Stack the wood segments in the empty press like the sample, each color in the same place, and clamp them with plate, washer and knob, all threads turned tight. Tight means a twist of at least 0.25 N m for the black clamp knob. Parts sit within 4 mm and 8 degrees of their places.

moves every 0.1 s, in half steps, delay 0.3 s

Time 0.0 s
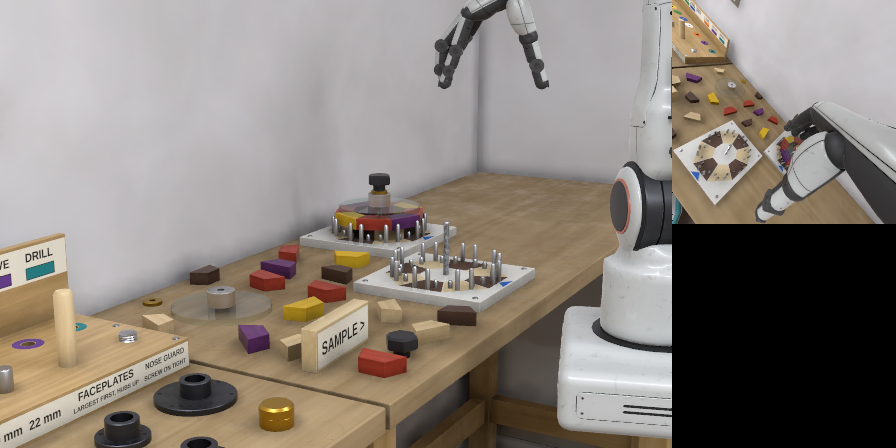C513 R567546699500600500403500523136t521485675i530648677m506649678r482650673l460647646e608489594

hold
Ri499500500m500498500
Ri497500500m500473498r500485502l500497502
Ri494500500m501437479r501441491l502469509
Ri493500499m502422446r502416458l509424494
Rm503443439r503428424l511413455
Rm502476456r501466433l506444432
Rr501494464l502483451
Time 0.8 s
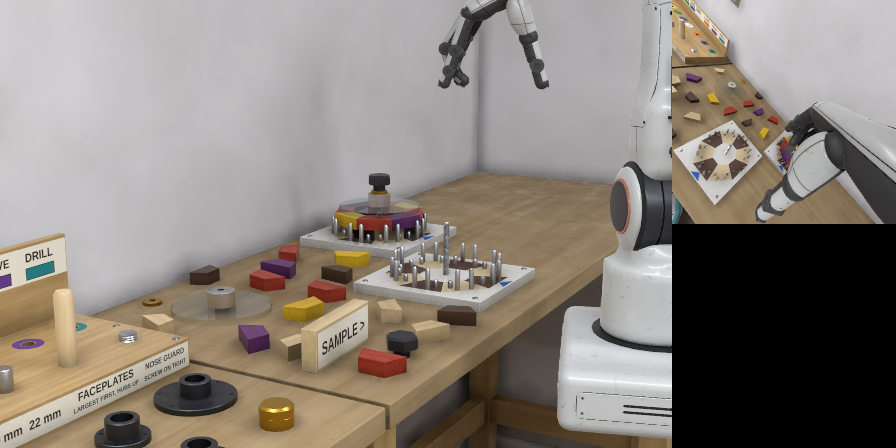C513 R567546699500600500403500523119t521485675i525648677m506602667r483609671l461628653e608489594

R500500498m500498491l501501480
Rm500500493r501500497l500502494
Rl501502495 B499497495
B498490481
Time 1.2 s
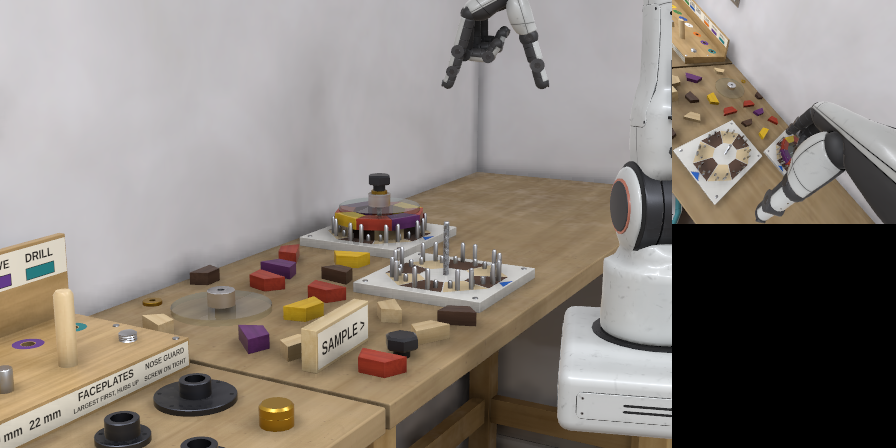C513 R567546699500600500403500523097t521484675i522643678m509562612r485557596l469554591e608489594

Rl501500498 B496481464
R502500504 B494473450
Rr500501500 B492468441
B491467436
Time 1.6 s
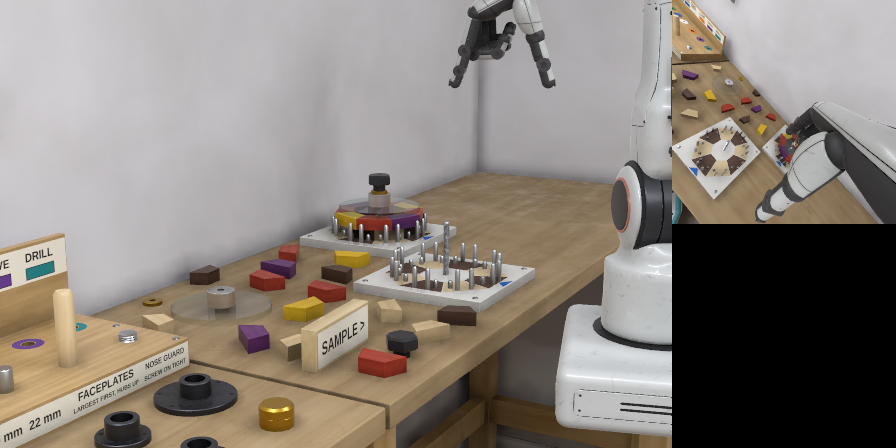C513 R573546703501600501404501527097t521484675i522643678m509562606r486557594l470556585e609489595

B492468439
B493472447
B495479460
B497489477
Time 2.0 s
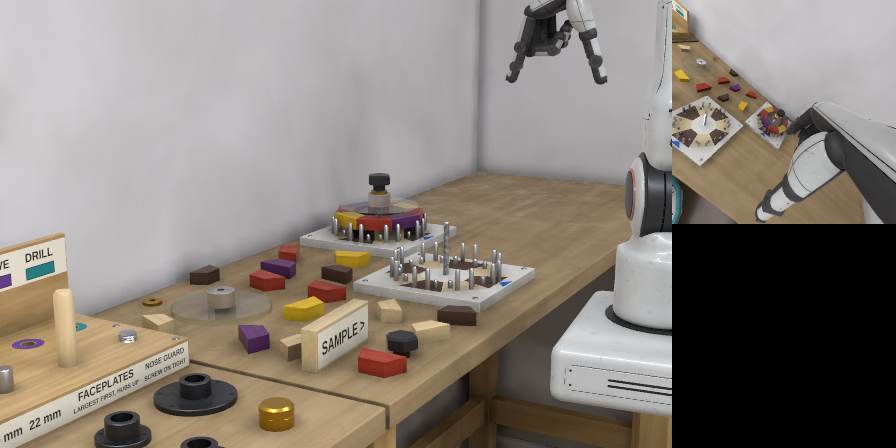C513 R602546724500600500410500544097t521484675i522643678m509562606r486557594l470555585e618489610

hold
hold
hold
hold
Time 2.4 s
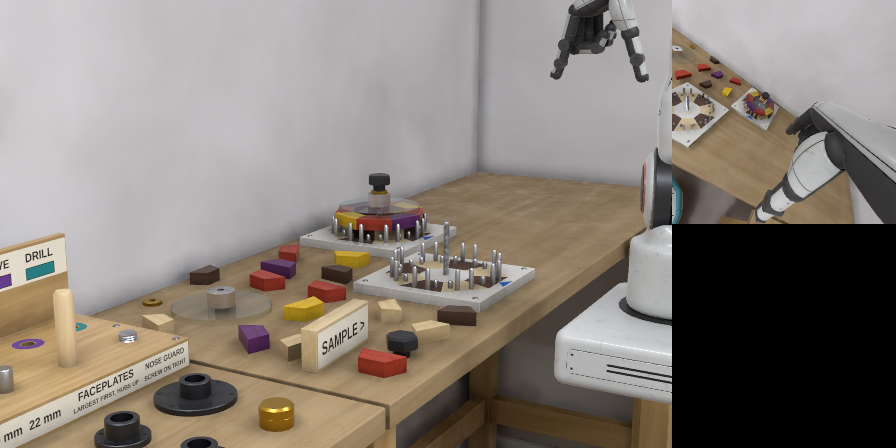C513 R620546732500600500415500553097t521484675i522643678m509562606r486557594l470555585e625489619

hold
hold
R492504492496502500500t500502501i499500500
R483510485490504500500t500507501i499494500
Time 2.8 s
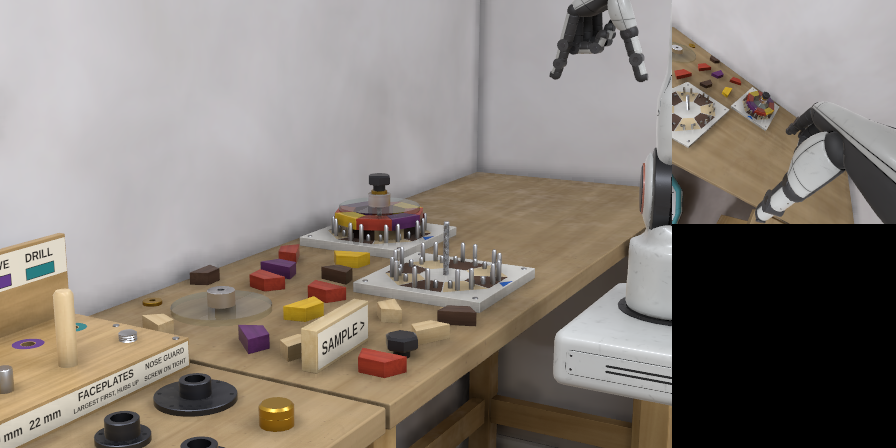C513 R619546732500600500415500553097t521484675i522643678m509562606r486557594l470555585e625489618

R465520472476510503500t500511501i500490500
R446532458464516504500t500514501i500489500
R429544447452524500500i500490500
R425546441444530495500i500489500
R423548442441534489500t500503498i500490500
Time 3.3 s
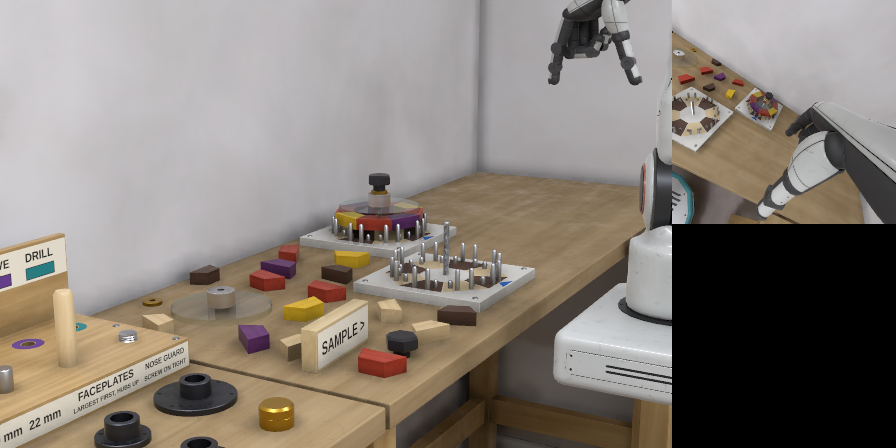C513 R615548728499600491417504556088t521489676i521636679m509562606r486557594l470555585e625489618

R427548445445534483500t500508499i500490499
R429546445451536474500t500511500i500489500
R431544445455540470500t500512500i500488500
R433542447462542464500t500512500i500488500
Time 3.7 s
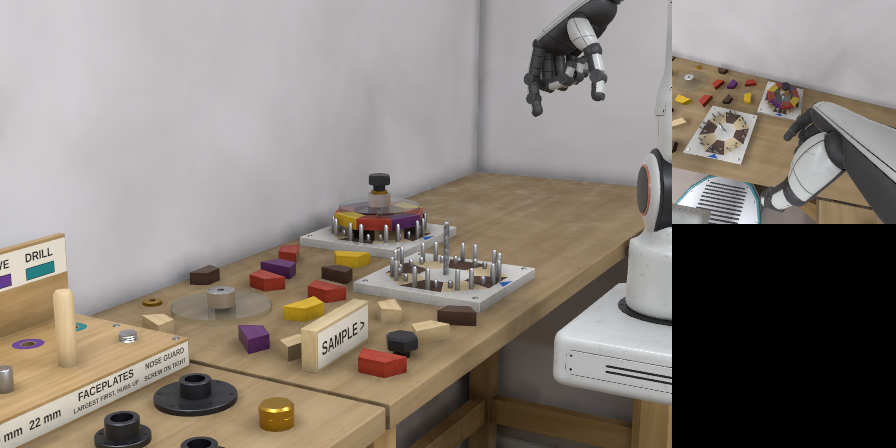C513 R600558714497588453431532565070t522501677i521623678m509562606r486557594l470555585e625489621

R435540447468542457500t500511500i500488500
R437538445476540455500t500511500i500489500
R439538445484542453500t500510500i500495500
R441534445492542450500t500510500i500496500
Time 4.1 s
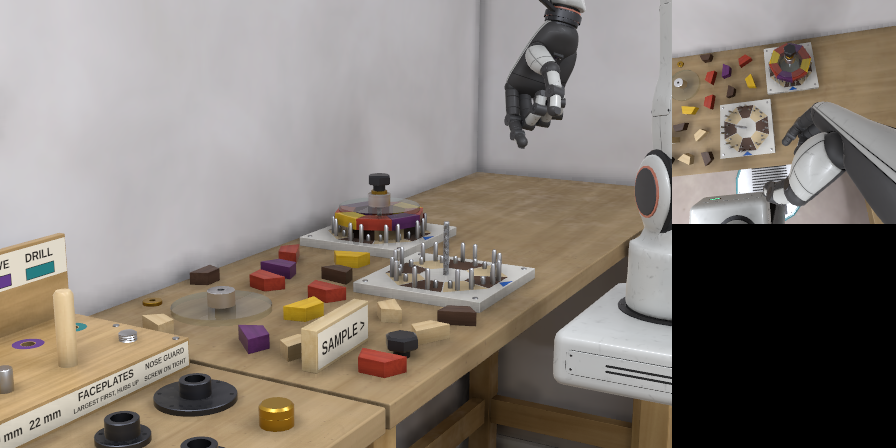C513 R585567700498568427463568564049t522515677i521609678m509562605r486557594l470555585e622489626

R441532445498540450500t500510500
R439530445508540452500t500504499i500492498m500500499r500500499l500500499
R441530447514538453500t499500500i500499500m500500501r500500501l501500500
R443528445520536455500t500501500i500499500m500500501r500500501l501500500
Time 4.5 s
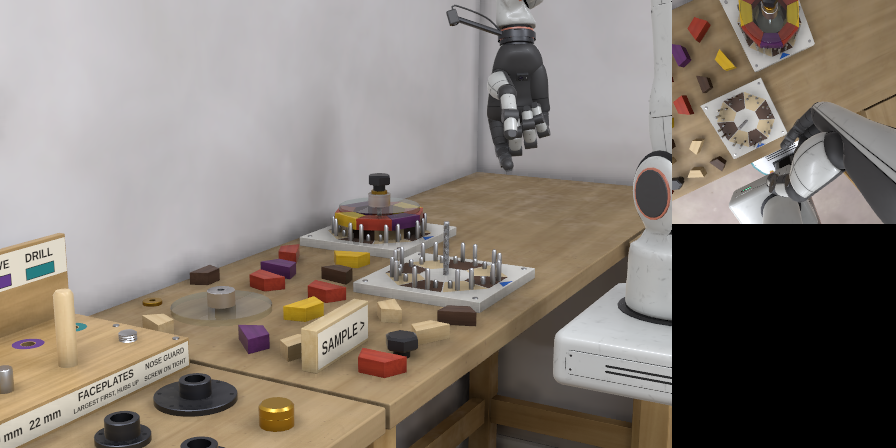C513 R572575687496559419511580558032t522528677i522600678m509562605r486557594l470555585e619490627

R443526445526536459500t501509499i501493499m500500498r500500498l500500498
R441524441532534462500t500501500i499501500m500501500r500500499l500500501
R441526439536532466500t500503500i500498500l500500501
R441526439541532470500t499498501i499505501m500500502r500500501
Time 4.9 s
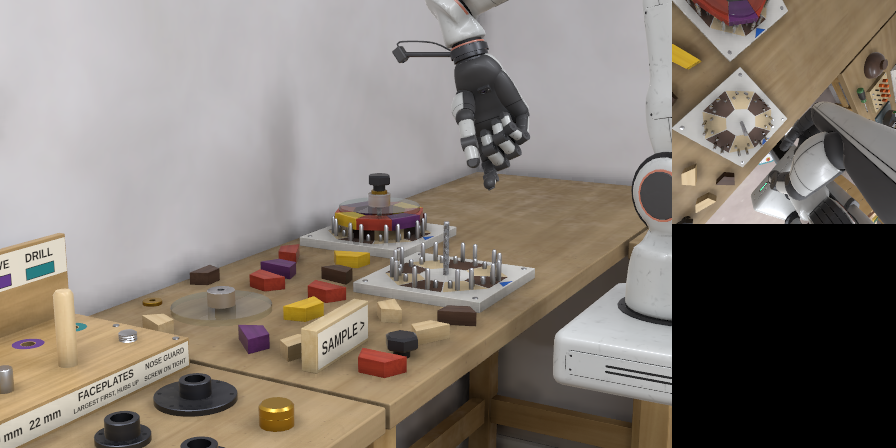C513 R559582675496569428555562556026t521532676i522597678m509561606r486557594l470555584e614490626

R439526437543530474500r500500501
R435526433549528480500
R435528429551528486500
R432530423554526493500
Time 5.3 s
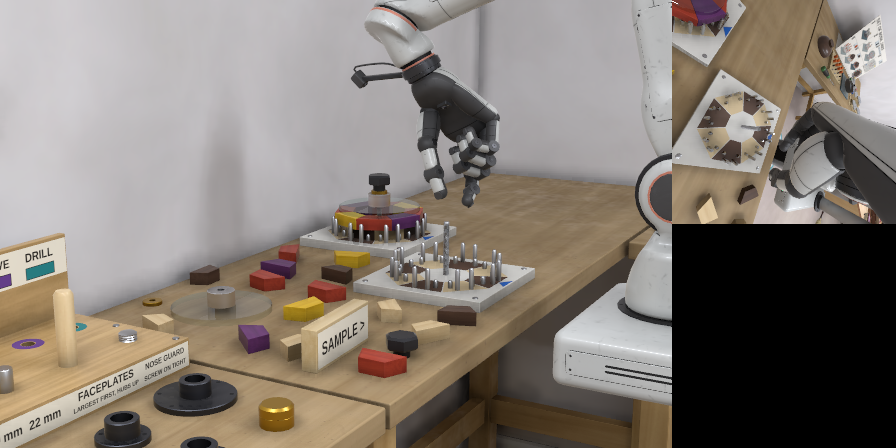C513 R546589663502587451581528552022t522536676i522596678m509562605r486557593l470555585e608491624

R428532419556522497500
R430530423550518502500
R439528431542516506500
R460520454526510507500
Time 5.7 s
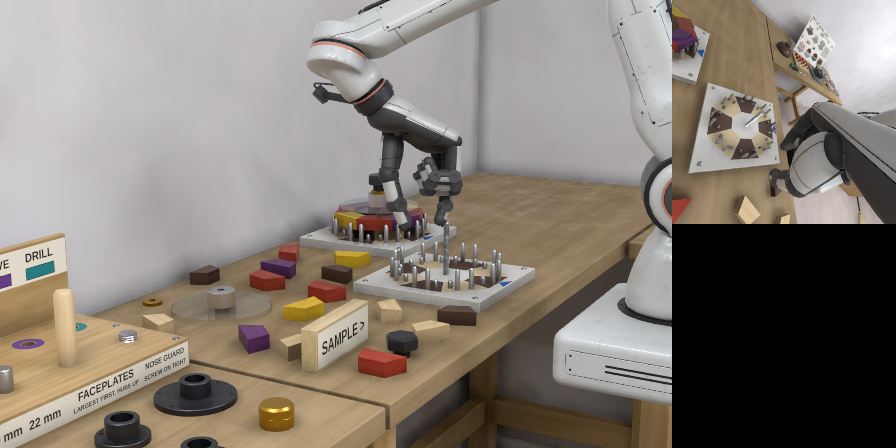C513 R532596649507599490592498540023t521535677i522597678m509562606r486557594l470555585e594494620

R477510475512504505500
R492502494502502504500
hold
R504498502498500502500
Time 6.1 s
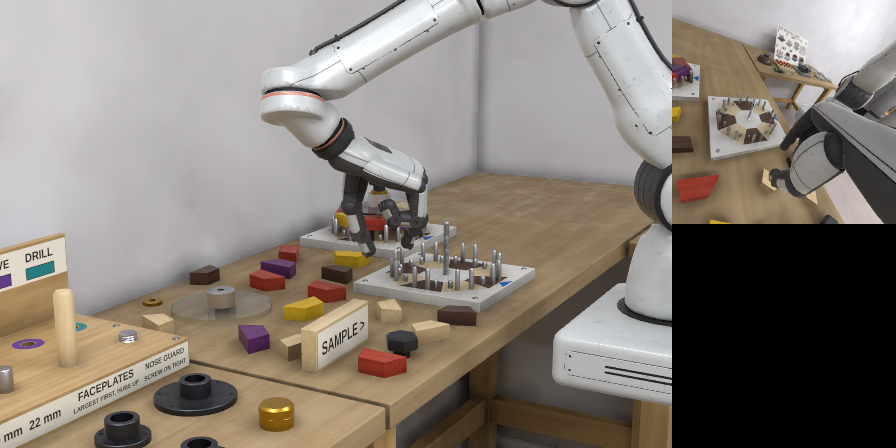C513 R518602636506597523596488527023t521535677i522597678m509562606r486557594l470555585e579501613

R504498502
hold
R502508502e500510500
R502524500e498526500
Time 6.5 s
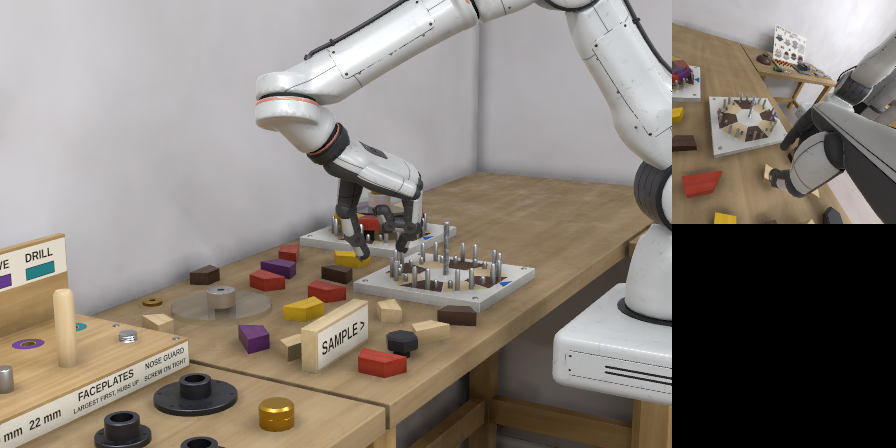C513 R517602635505597524596489526023t521535677i522597678m509562606r486557594l470555585e578502612

R502540500e498540500
R502548502e496544500
R502548502e496544500
R502544502e498542500
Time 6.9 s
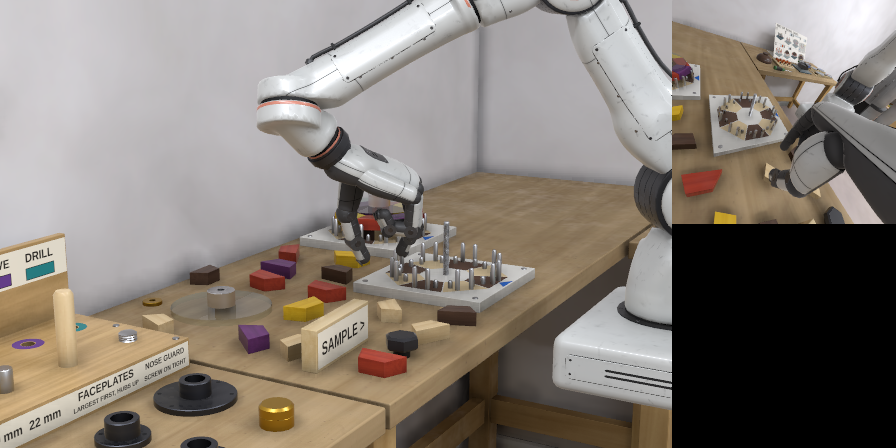C513 R517605635504597524596489526023t521535677i522597678m509562606r486557594l470555585e578504612

R502536500e502540500
R504522500e506536500
R502508500
hold
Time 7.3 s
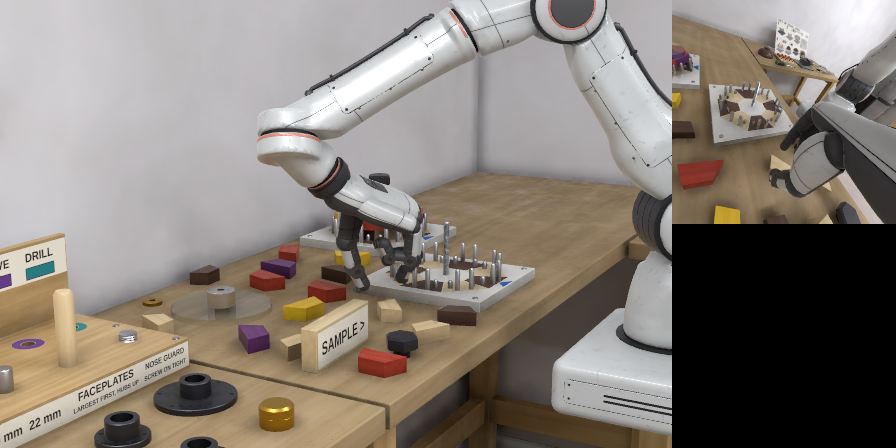C513 R517616635504597524596489526023t521535677i522597678m509562606r486557594l470555585e578514612

R502498502
hold
hold
R504488498
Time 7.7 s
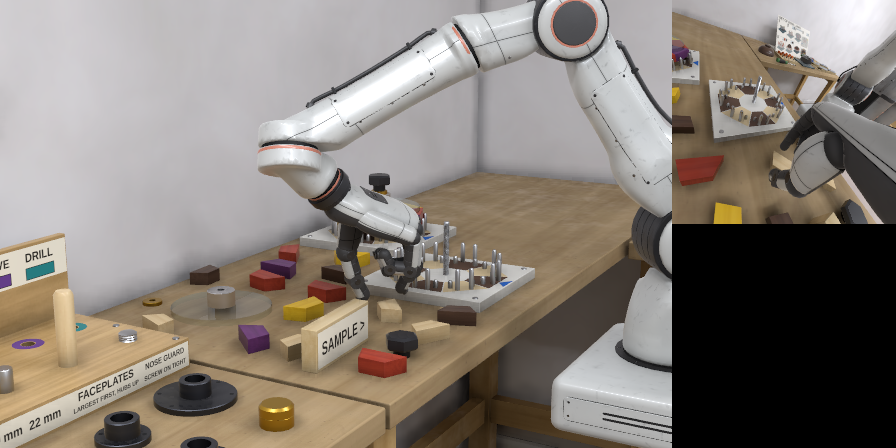C513 R517619635504597524596489526023t521535677i522597678m509562606r486557594l470555585e578518612

R508480494
R516482489498502500500
R521492485498502498500
R517506487498500498500
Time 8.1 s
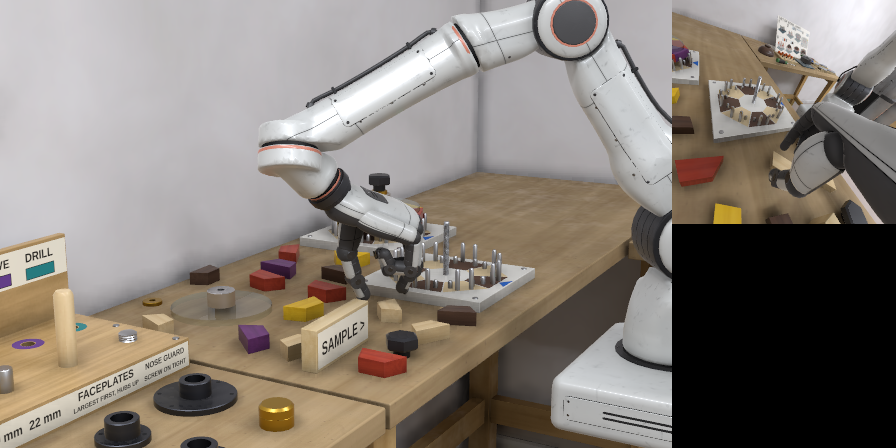C513 R517618635504597524596489526023t521535677i522597678m509562606r486557594l470555585e579518612

R512516491
R508512498
R504502500
hold
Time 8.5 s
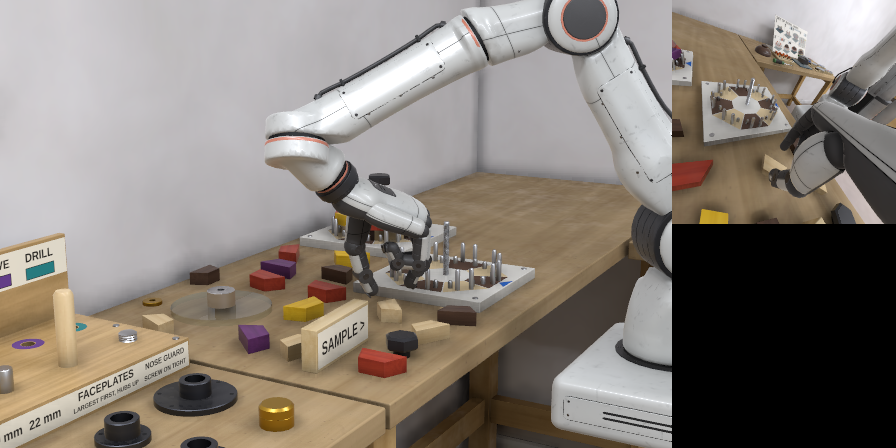C513 R521616632505597523596489526023t521535677i522597678m509562606r486557594l470555585e581516611

hold
R502500502
hold
R504508500t500506500i499495500
R504522496
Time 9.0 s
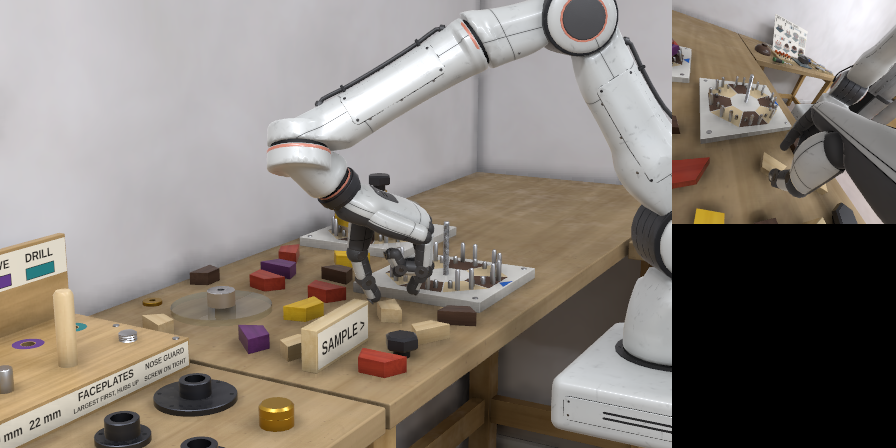C513 R521618632505597523596489526023t521535677i522597678m509562606r486557594l470555585e581517611

R504530494t500506500i500495500
R502528496t500505500i501494500
R502520500498498500500t500499500i501494500
R502508500i500497500
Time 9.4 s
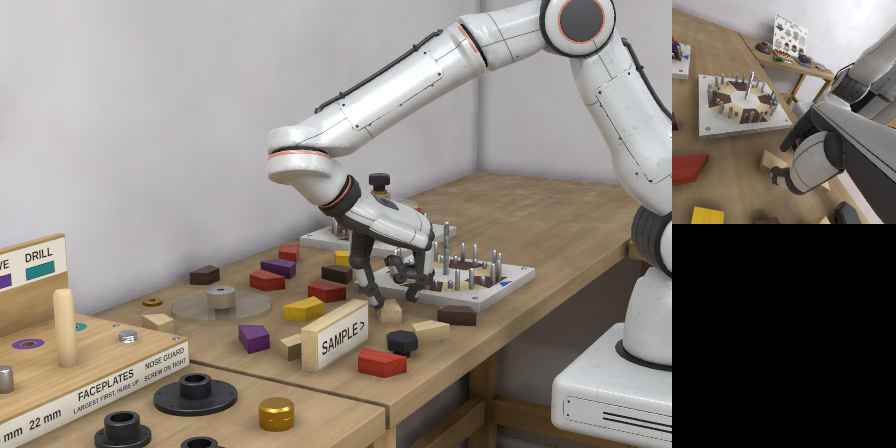C513 R521621631505597523596489525016t521540677i521594678m509561606r486557594l470555585e580517611

Rt500505498i500494498m500500499r500500499l500500499
Rt501512497i501490497m500500496r500500496l501500496
Rt501517496i502487496m500499495
Rm500500495r500500496l501501496
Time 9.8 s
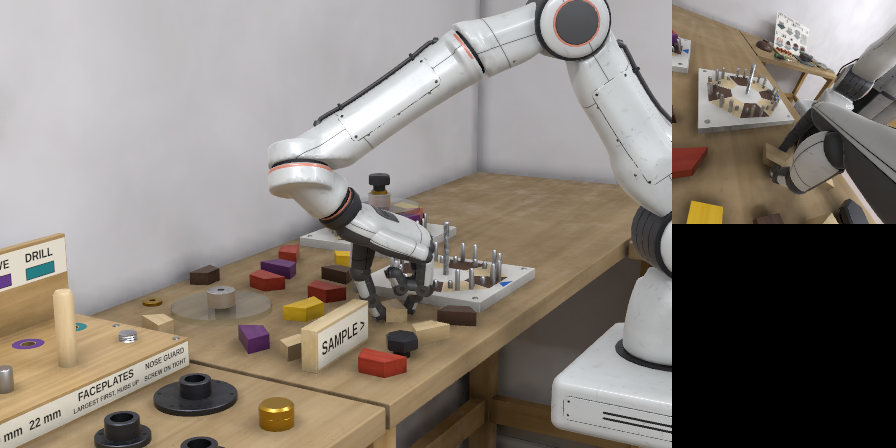C513 R521625630505597522596489526014t522541677i522590679m509561606r486557594l470555585e579518611

Ri502486496m500500495r500500496l501501496
Rm500500495r500500496
Rm500500496r500501496l501501497
Rm500500496r500501496l500501497
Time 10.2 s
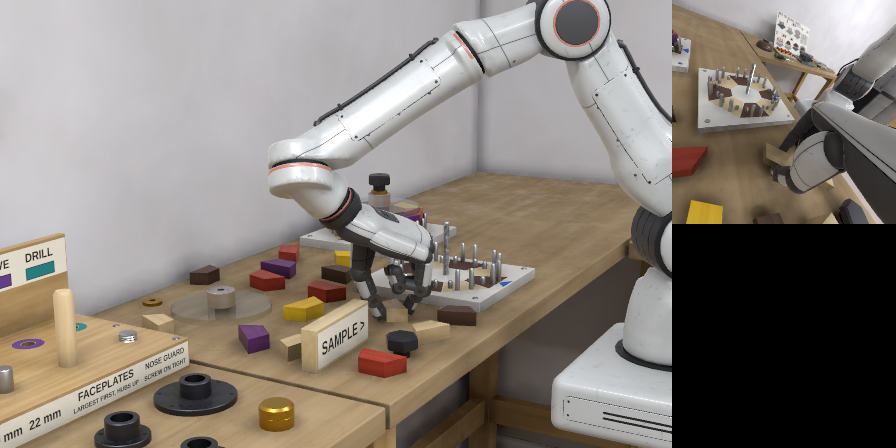C513 R521625630505597522596489526011t521543676i522589678m509561600r486557589l470556581e579518611

Rm500500496r500501496l500501497
R504496502
Rm500501496r499501497l500501497
hold
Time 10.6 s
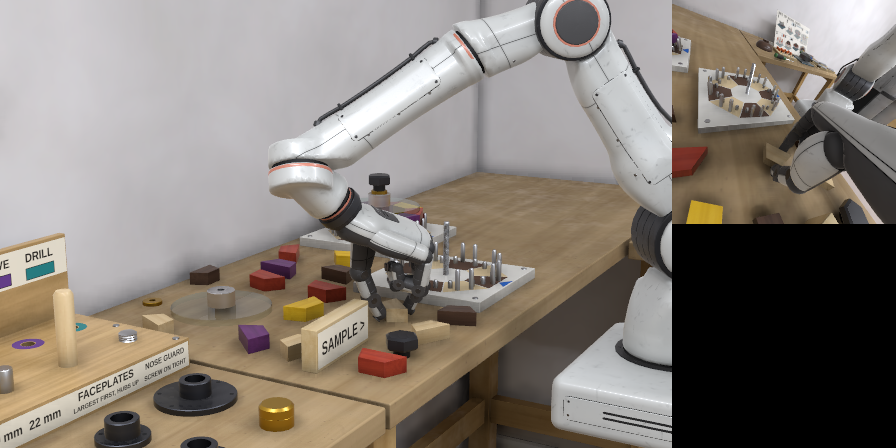C513 R521625630505597522596489526011t521543676i522589678m509562595r486558584l470557576e579518611

hold
R506486506m500502498r500502499l500501499
R515472515
R530454535
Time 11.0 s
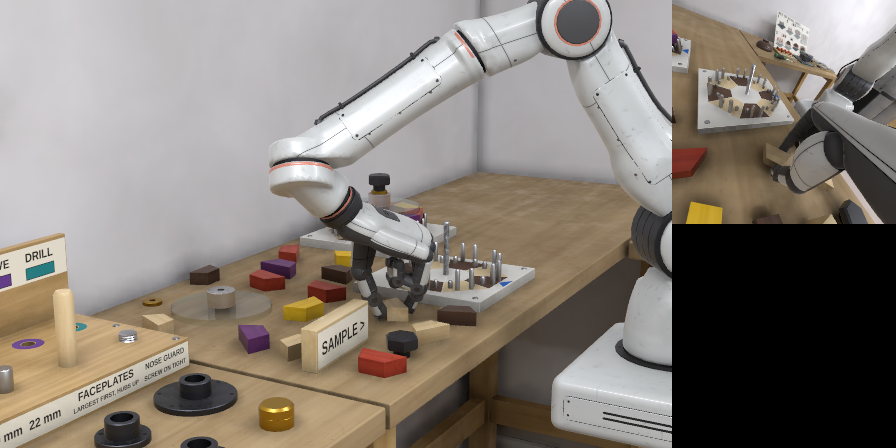C513 R522625631505597522596489526011t521543676i522589678m509563590r486558581l469559573e579518611

R545442556502500498500r499502499
R560436575502500496500
R570438587502500494500
R576444595
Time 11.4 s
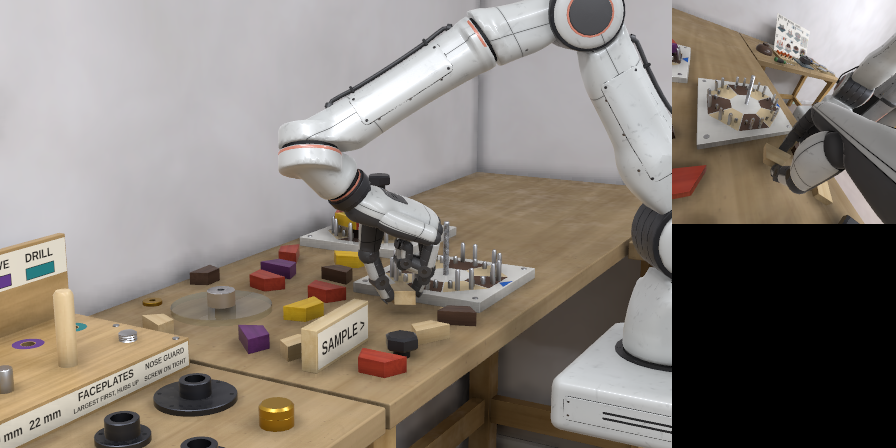C513 R526617636505597522596489527012t521543676i522589678m509565589r486560580l469559573e584515612

R577456597504500494500
R579482598506502494500
R579510598506502494500
R570532589504500494500
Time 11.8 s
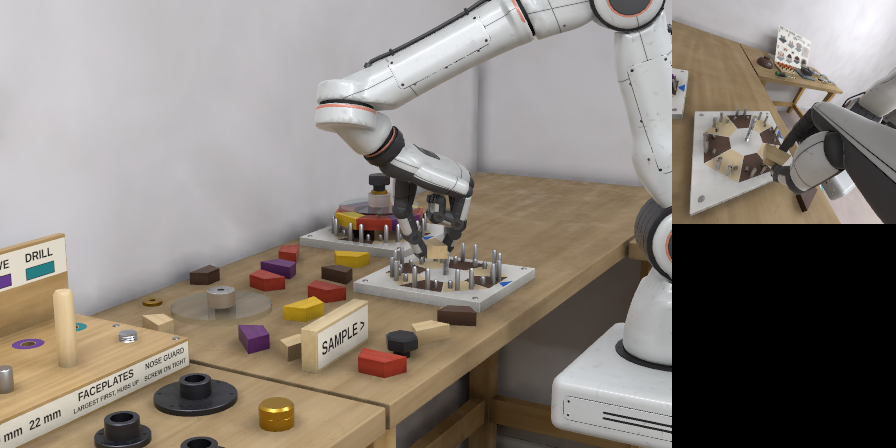C513 R540605655507597522595487527012t521543676i522589678m509565589r485561579l469560572e599509617

R559542573504500494500
R540538548
R523528525
R508514510
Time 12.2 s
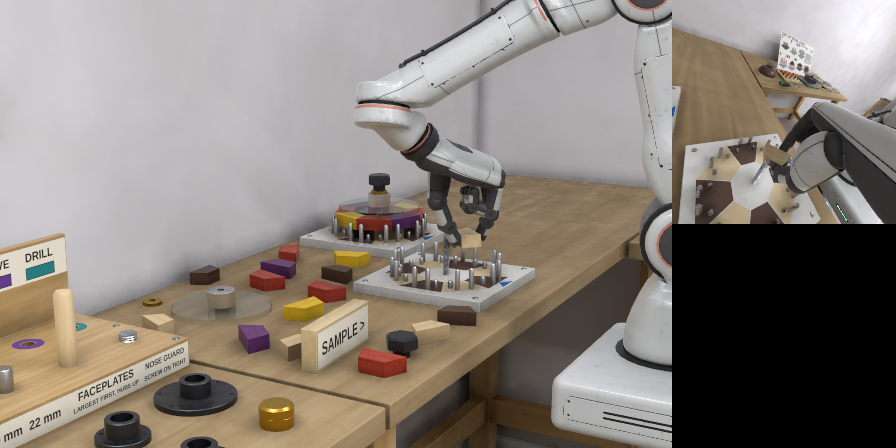C513 R556608675510597523595484527012t521543676i522589678m509565589r485561579l469560572e608507619

R502506504502500498500
hold
Rt504515496
hold
